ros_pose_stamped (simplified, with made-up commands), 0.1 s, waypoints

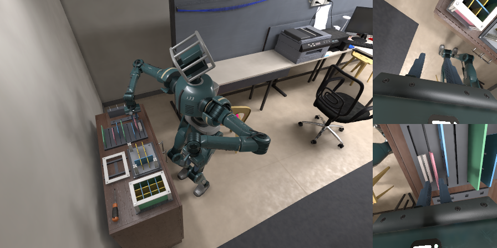R 321 -344 909, 1 0 -100, 94 -33 1, 18. L 349 330 1078, 0 0 -100, 0 -100 0, 44. Base. Camera 741 727 1975, -46 -52 -72, -75 67 -1
right_pose: {position: {x: 0.3213, y: -0.3437, z: 0.9095}, orientation: {x: 0.817, y: 0.577, z: 0.003, w: 0.002}}
right_gripper: {position: 0.0180}
left_pose: {position: {x: 0.3490, y: 0.3297, z: 1.0783}, orientation: {x: 1.000, y: 0.000, z: 0.001, w: 0.001}}
left_gripper: {position: 0.0438}
base: {forward: 0.0000, left: 0.0000, turn_left: 0.000}

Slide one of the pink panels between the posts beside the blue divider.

right_pose: {position: {x: 0.3247, y: -0.3429, z: 0.8808}, orientation: {x: 0.818, y: 0.575, z: 0.001, w: 0.002}}
left_pose: {position: {x: 0.3494, y: 0.3288, z: 1.0788}, orientation: {x: 1.000, y: 0.000, z: 0.000, w: 0.001}}
base: {forward: 0.0002, left: 0.0007, turn_left: 0.000}
